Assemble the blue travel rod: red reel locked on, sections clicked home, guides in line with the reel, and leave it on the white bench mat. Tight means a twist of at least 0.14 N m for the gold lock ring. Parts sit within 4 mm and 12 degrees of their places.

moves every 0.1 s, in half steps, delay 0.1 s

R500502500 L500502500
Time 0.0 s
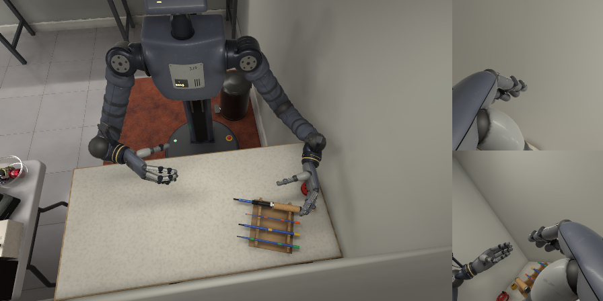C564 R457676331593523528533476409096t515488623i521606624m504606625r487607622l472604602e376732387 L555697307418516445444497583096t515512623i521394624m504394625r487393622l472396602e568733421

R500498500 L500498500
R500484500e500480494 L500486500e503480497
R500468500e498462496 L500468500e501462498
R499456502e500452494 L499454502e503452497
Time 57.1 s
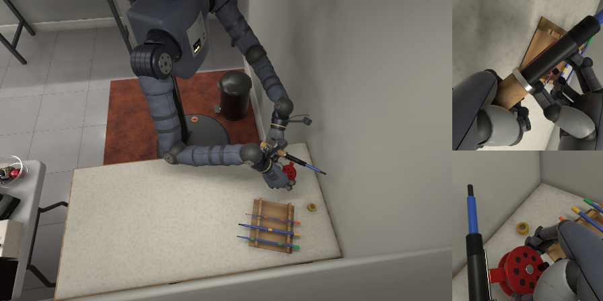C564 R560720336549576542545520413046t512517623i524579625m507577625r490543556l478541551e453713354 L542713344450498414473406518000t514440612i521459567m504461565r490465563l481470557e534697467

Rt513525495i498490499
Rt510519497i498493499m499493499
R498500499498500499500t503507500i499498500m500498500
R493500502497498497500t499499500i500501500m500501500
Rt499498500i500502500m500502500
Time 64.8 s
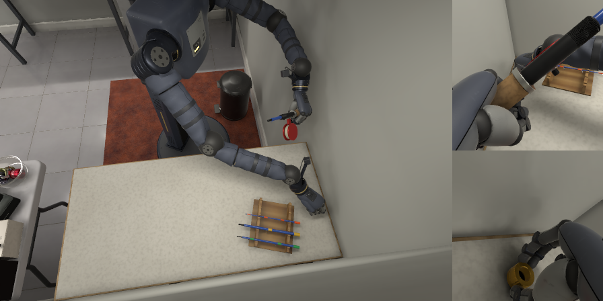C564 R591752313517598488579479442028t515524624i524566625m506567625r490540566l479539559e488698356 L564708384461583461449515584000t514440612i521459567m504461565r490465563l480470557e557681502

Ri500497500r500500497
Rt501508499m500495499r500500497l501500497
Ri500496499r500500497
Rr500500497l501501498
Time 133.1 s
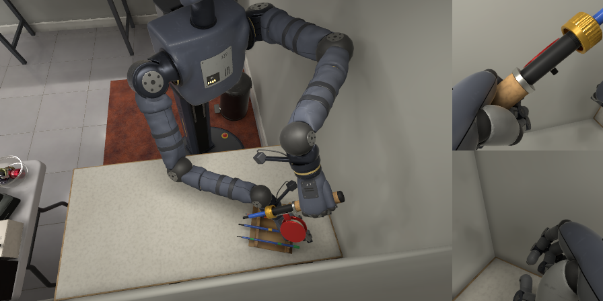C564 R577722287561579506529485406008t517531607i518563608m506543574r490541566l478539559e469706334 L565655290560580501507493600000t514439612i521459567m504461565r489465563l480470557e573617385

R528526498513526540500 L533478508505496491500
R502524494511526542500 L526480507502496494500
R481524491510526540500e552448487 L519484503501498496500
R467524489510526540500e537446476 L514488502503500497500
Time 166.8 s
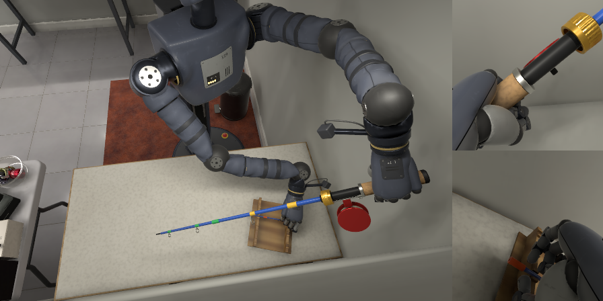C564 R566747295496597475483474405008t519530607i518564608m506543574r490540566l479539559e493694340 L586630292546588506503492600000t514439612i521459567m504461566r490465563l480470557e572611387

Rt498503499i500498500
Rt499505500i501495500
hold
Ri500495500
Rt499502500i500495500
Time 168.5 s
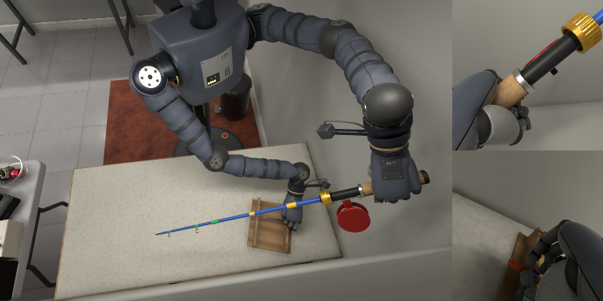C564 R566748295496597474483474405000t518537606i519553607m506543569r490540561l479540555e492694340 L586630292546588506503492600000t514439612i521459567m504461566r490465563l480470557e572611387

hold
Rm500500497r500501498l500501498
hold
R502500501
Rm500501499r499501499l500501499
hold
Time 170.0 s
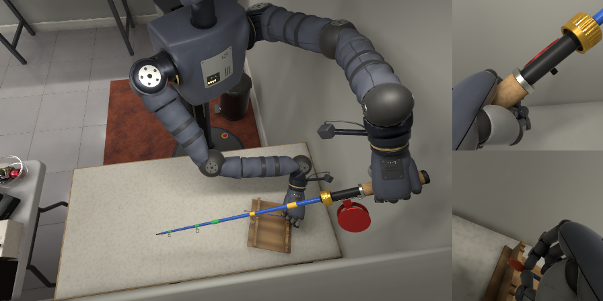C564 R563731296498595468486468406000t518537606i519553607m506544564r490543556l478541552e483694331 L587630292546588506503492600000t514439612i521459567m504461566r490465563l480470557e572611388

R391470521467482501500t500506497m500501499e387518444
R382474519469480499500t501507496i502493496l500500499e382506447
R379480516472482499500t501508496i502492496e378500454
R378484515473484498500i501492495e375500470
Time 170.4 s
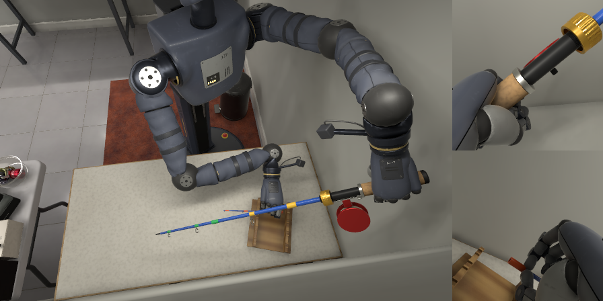C564 R539723300505585447499447415000t518537606i521552608m506545563r490543556l478541551e457697320 L586630292546588506503491600000t514439612i521459567m504461566r490465563l480470557e572611387

R377486509474486496500t501509496i499491495e361514495
R376486505474486493500e347522520
R377488501477488490500e339516537
R377488498478490489500e345488534
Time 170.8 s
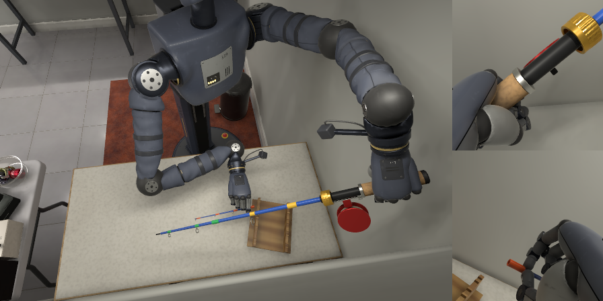C564 R513719301515573433505432427000t517538606i519552608m506545563r490543556l478541551e425700323 L586630292546588506503491600000t514439612i521459567m504461566r490465563l480470557e572611387

R376490492478492489500e357450518
R377490488481494486500e370426508
R380492485483496483500e386414509
R381494481485498481500e402408512
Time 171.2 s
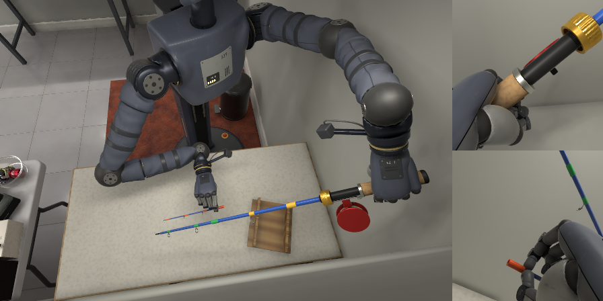C564 R483715299527559424500421439000t517538606i519552608m506545563r490543556l478541551e396686326 L586630292546588506503491600000t514439612i521459567m504461566r490465563l480470557e572611387

R382494474487502481500e420406512
R383494469489504479500
R387494462490508475500
R389494456491512474500t503508496i502492494
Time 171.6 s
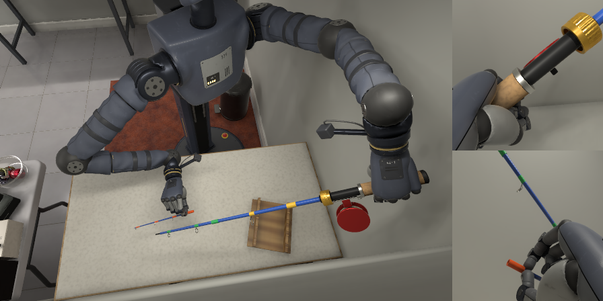C564 R458713292534547418486417447000t517538606i519552608m506545563r490543556l478541551e382667329 L586630292546588506503492600000t514439612i521459567m504461566r490465563l480470557e572611387

R396492446494518471500i502491494
R405490438495524466500t503509496
R435488440494522471500
R468488448496518478500
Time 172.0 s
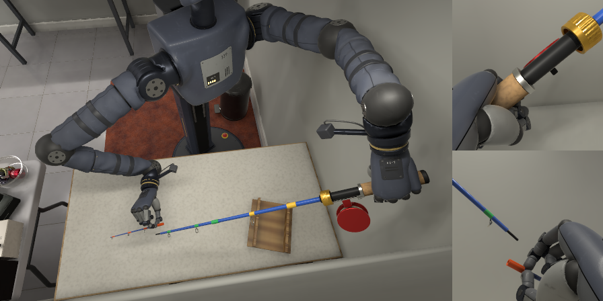C564 R439710280532536413463420453000t517538606i519552608m506545563r490543556l478541551e379658330 L586630292546588506503492600000t514439612i521459567m504461566r490465563l480470557e572611387

R492490466496512486500t503508496i502492494
Rt503507497i502493495
Rt503504498i501495496r500500499l500501500
R499502502500502500500i500495497
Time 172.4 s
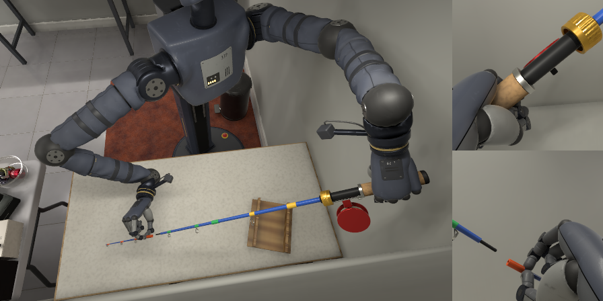C564 R437708274530531410453422458000t518537606i521552608m506545563r490543556l478541551e379659330 L586630292546588506503491600000t514439612i521459567m504461566r490465563l480470557e572611387

Rt501504498r499500500l501500501
Ri501496497m500500501r500500501
hold
R502502501
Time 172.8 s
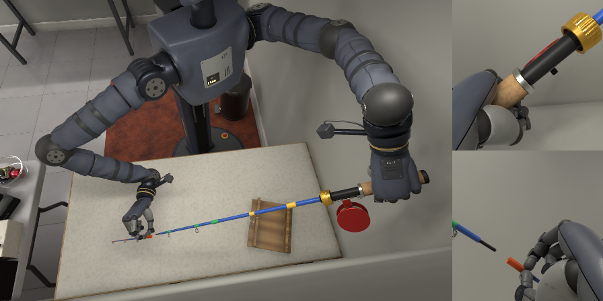C564 R437708274529531410453422458000t519537606i519552608m506545563r490543556l478542551e379659330 L586630292546588506503492600000t514439612i521459567m504461566r490465563l480470557e572611387

R502502501e492500509
Re488506516
hold
Re491500511
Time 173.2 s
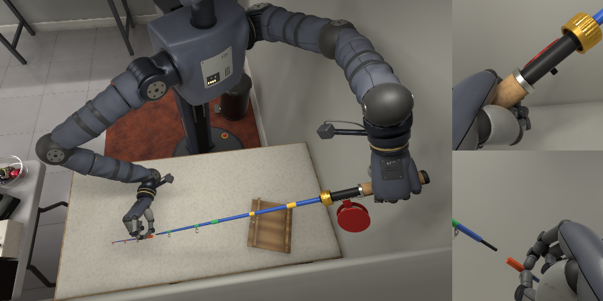C564 R437708275529531410453422458000t519537606i520552608m506545564r490543557l478542552e378661332 L586630292546588506503492600000t514439612i521459567m504461566r490465563l480470557e572611387

Re490504515
Re488504516
Re490504515
Re488508519
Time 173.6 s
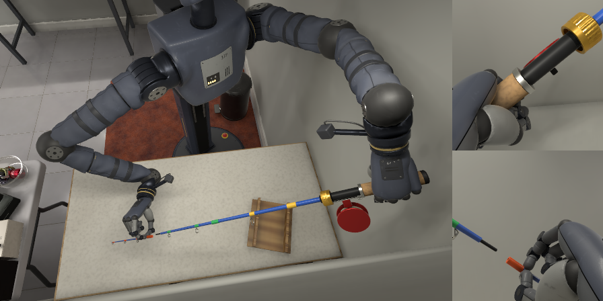C564 R437708274529531410453422458000t519537606i520552608m506545564r490543557l478542552e376664336 L586630292546588506503492600000t514439612i521459567m504461566r490465563l480470557e572611387

Re487510523
Re486514528
Re484518534
Re483522541
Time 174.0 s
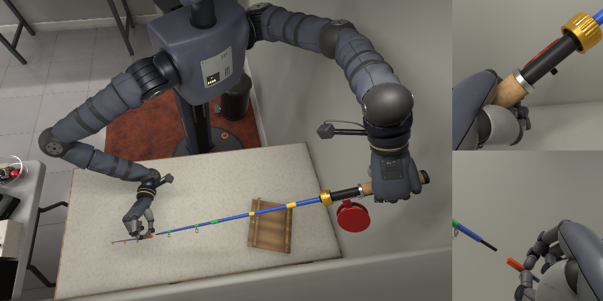C564 R437708274529532410453422458000t519537606i520552608m506545564r490543557l478542552e373668343 L586630292546588506503491600000t514439612i521459567m504461566r490465563l480470557e572611387

Re485530551
Re487538558
Rt501505498e490542563
Ri500496498e496546568
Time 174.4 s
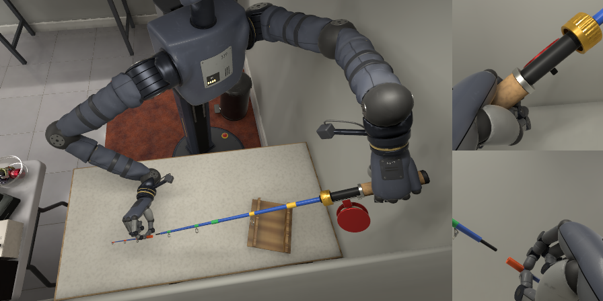C564 R437708274529532410453422458000t519537606i520552608m506545564r490543557l478542552e370678356 L586630292546588506503491600000t514439612i521459567m504461566r490465563l480470557e572611387

Re502548571
R499502502t501506497i501495497e503534551
Rt501505498i501496498e501510520
hold
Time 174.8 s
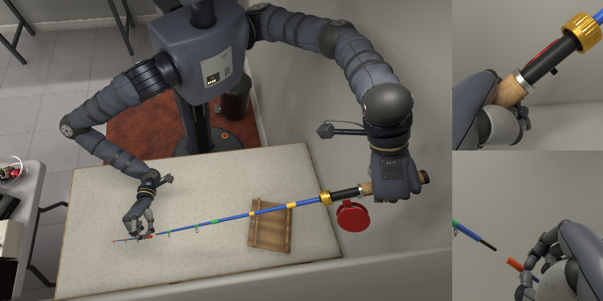C564 R437708275529532410453422458000t519537607i520552608m506545564r490543557l478542552e371685366 L586630292546588506503492600000t514439612i521459567m504461566r490465563l480470557e572611387

hold
hold
R504496501497498503500
R509492502495496506500
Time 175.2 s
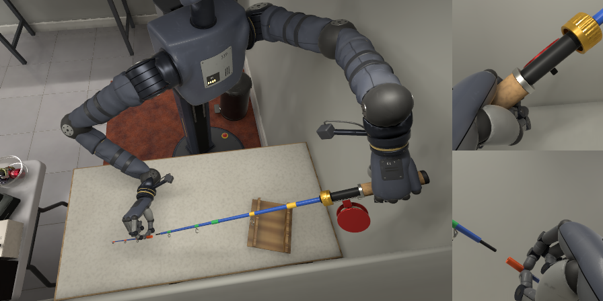C564 R437708275529531410454422458000t519537607i519552608m506545564r490543557l478542552e371685366 L586630292546588506503491600000t514439612i521459567m504461566r490465563l480470557e572611388

R511492502495494506500
R511492502496494505500
R509494502497496503500
R506496502
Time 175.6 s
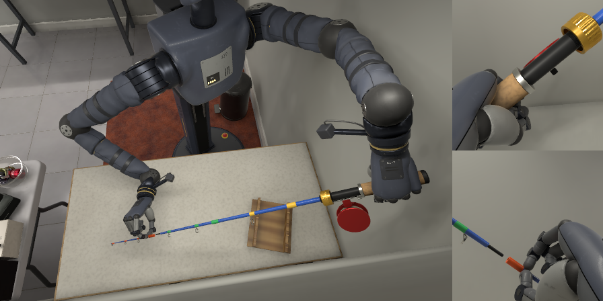C564 R439706275531530410458419459000t519537607i519552608m506545564r490543557l478542552e371684365 L586630292546588506503491600000t514439612i521459567m504461566r490465563l480470557e572611388

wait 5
R500502500
hold
R500504500
hold
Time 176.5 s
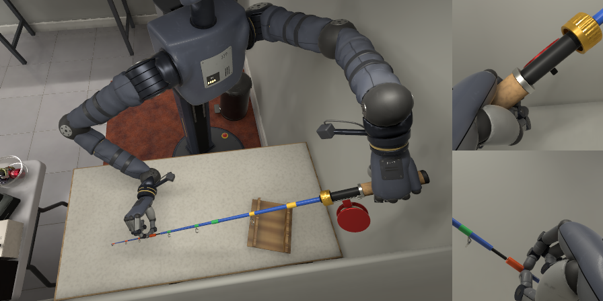C564 R440705275531529410459419459000t519537607i519552608m506545564r490543557l478542552e371684365 L586630292546588506503492600000t514439612i521459567m504461566r490465563l480470557e572611388

R500502500
hold
R502500501
R503500503
R505498504
R506498502
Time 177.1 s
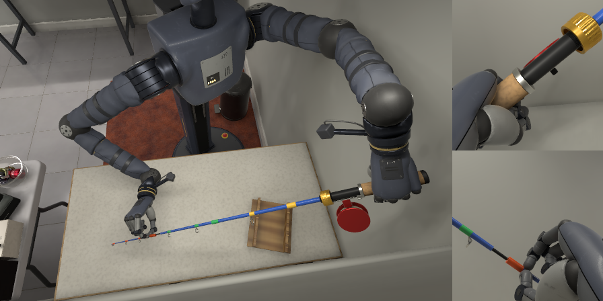C564 R440705275532529410459419459000t519537607i519552608m506545564r490543557l478542552e371684365 L586630292546588506503492600000t514439612i521459567m504461566r490465563l480470557e572611388

R507498501
R510496501
R507498501498500499500
hold
